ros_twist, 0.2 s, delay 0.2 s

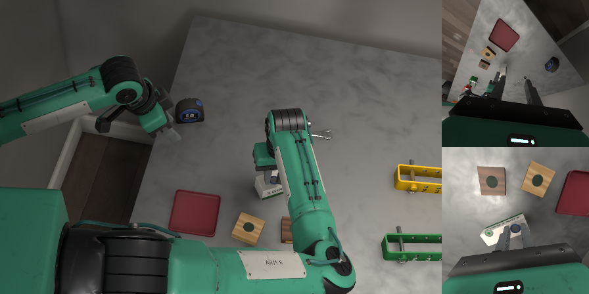R 557 -514 84, 0 1 -100, -16 99 1, 23. L 561 -275 259, 13 -43 -89, 93 37 -4, 42. Camera -338 -342 1525, 56 -3 -83, 2 -100 5

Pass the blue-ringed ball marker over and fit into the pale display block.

right_twist: {linear: {x: 0.005, y: 0.060, z: 0.091}, angular: {x: 0.56, y: -0.34, z: -0.15}}
right_gripper: {position: 0.022}
left_twist: {linear: {x: 0.007, y: -0.021, z: 0.030}, angular: {x: -0.07, y: -0.17, z: -0.46}}
left_gripper: {position: 0.042}
